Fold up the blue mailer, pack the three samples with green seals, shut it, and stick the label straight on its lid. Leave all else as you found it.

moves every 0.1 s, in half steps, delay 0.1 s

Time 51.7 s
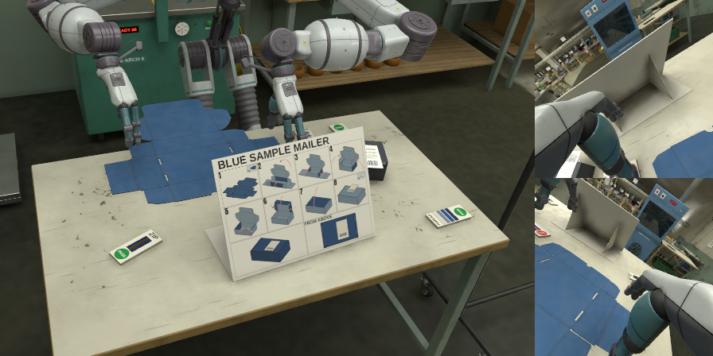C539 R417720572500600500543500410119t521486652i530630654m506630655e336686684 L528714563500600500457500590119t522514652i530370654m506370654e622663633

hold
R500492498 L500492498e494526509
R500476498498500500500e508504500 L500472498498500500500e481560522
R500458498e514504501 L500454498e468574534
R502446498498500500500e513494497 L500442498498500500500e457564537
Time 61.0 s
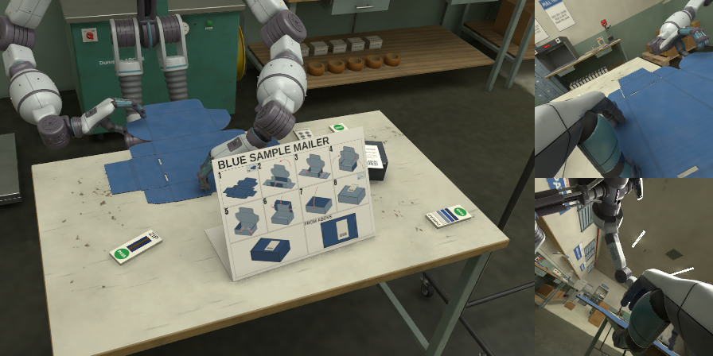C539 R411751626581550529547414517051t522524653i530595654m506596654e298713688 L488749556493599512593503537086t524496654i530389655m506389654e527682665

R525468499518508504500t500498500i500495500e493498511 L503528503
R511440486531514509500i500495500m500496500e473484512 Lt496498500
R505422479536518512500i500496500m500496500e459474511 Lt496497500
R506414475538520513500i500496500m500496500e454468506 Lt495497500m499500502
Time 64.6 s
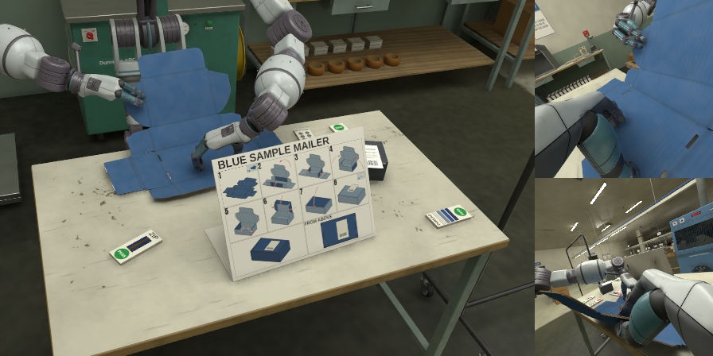C539 R419718607572556540564467431000t521538652i529555652m506560653e271680663 L483749575492598518598504521085t521496653i530389654m506390653e533686675

R485542546467484474500 L547476527504490501500t501501501i500499500m500496502
R491528529479488483500 L560462534504464501500t501505500i500496500m500496501e563492574
L564462535502438502500m500498500e574496609
R500502502 L564486543503424505500t500506500i500494500m500496500e569504630
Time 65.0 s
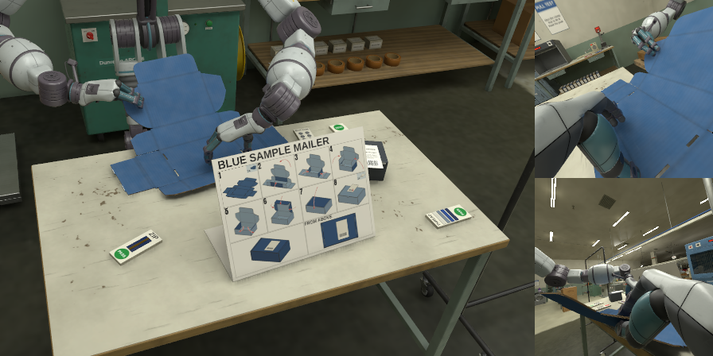C539 R417725615578552535562445444000t522538652i529555652m506560653e280698687 L492743581489598518592504538092t522498654i530386655m506384655e541686684

L564498545503420505500m500497499
L566500546502420502500t500503500m500498499
L565502548501420504500
L565504548501420504500
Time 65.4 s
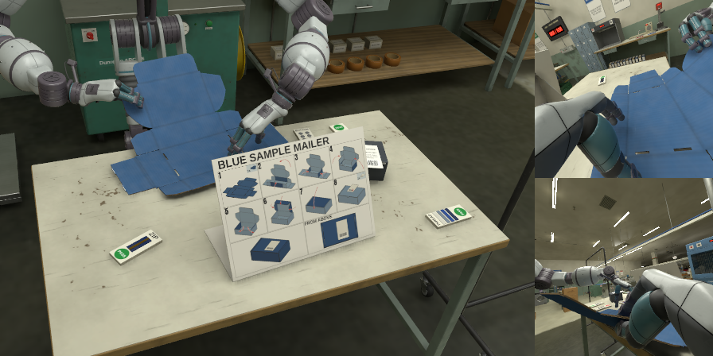C539 R417725615578552535562446444000t522538652i529555652m506560653e280699687 L505742590479597510556504583101t521503654i530381655m506381654e555686711

L563504547502420502500
L561500547500420502500
L558500544500426502500
L537502529500452502500
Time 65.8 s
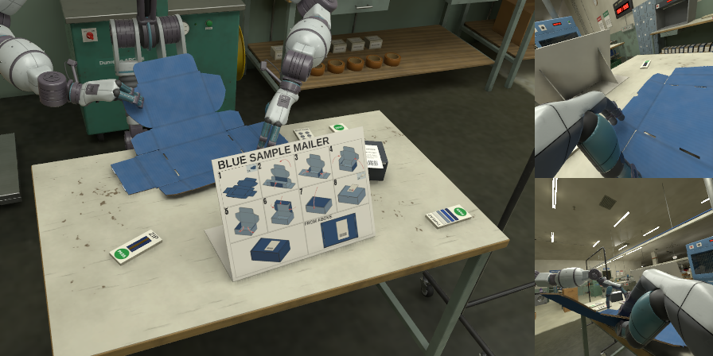C539 R417725615578552535562446444000t522538652i529555652m506560653e280699687 L518742599474597496501504600102t522503653i530381655m506381654e560683735

hold
hold
hold
hold
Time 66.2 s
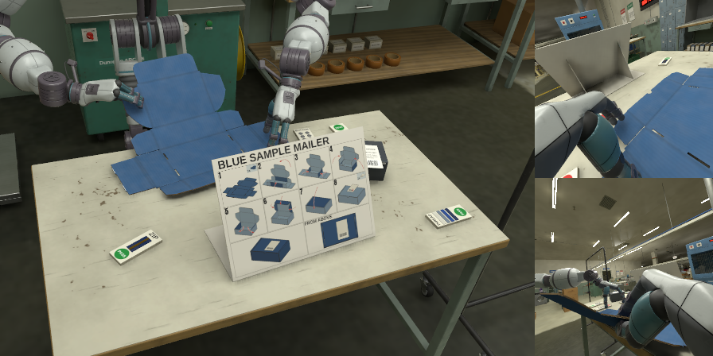C539 R417725615578552535562446444000t522538652i529555652m506560653e280699687 L522742601475596493487504599102t522503653i530381655m506381654e560684742

hold
R502500502 L499500504
L499502504
hold
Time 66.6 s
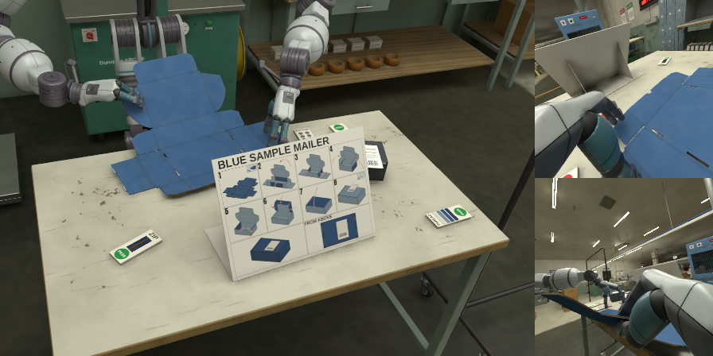C539 R417725615578552535562446444000t522538652i529555652m506560653e280699687 L521742601475596493487504599102t522503653i530381655m506381654e560684743

hold
hold
L491484541495488495500
L479470581488476489500
L471472600484472488500e489492610
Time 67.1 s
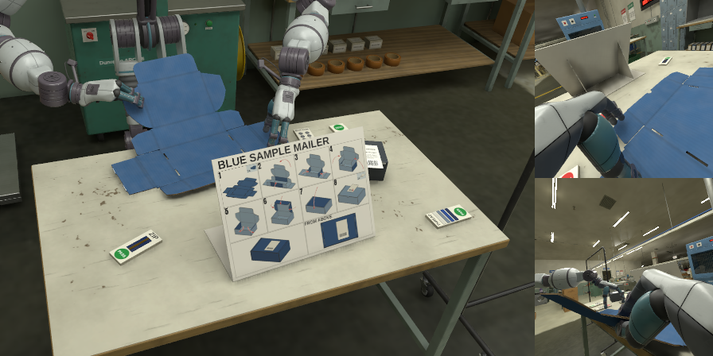C539 R417725615578552535562446444000t522538652i529555652m506560653e280699687 L521741604476597491484505599102t522503653i530381655m506381654e560684746

L468484597484474488500e478500604
L469498589486476489500
L472508586488476489500
L485530556492482492500
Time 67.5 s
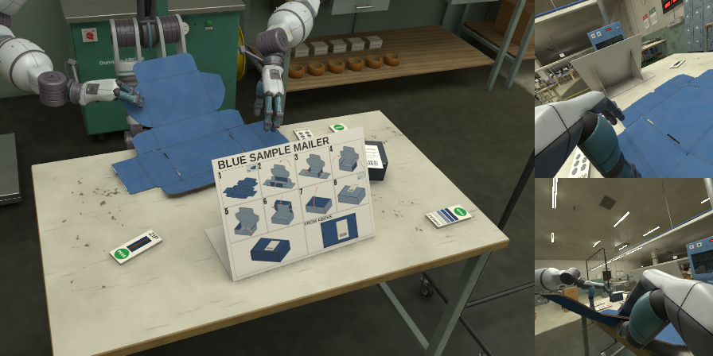C539 R417725615578552535562446444000t522538652i529555652m506560653e280699687 L515737624488596476467519592102t522503653i530381655m506381654e555684769

L503556513
L519556478
R503500497 L523530462
R503500495 L520508459
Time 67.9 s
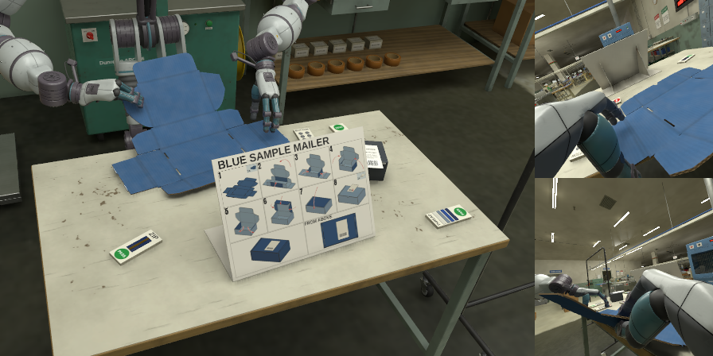C539 R417725615578552535562446444000t522538652i529555652m506560653e280699687 L516746628493596471460524589102t522503653i530381655m506381654e547690776

R505502497 L515500460
R505500497 L514500458e503510462
R505500495 L512500456t499499500e503512460
R506500491 L513500452t499498500e499514459
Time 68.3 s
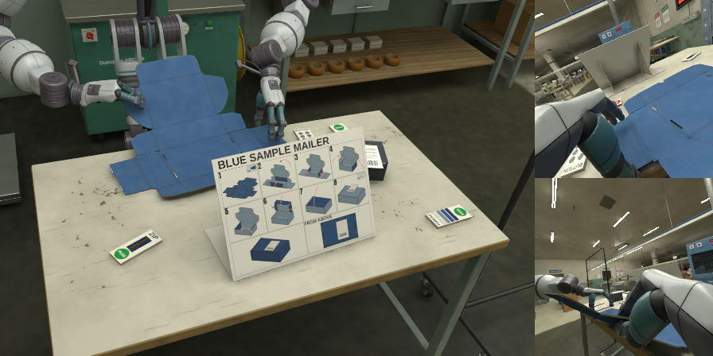C539 R418725614578552535562446444000t522538652i529555652m506560653e281699686 L519747619493596472460523589103t522504653i530381655m506381654e548693768

R506502493 L511502451e497516458
R506498493 L513502454e497516460
R503502495 L509502459t499497500e496514464
R503500497 L504488474t499496501e501506478
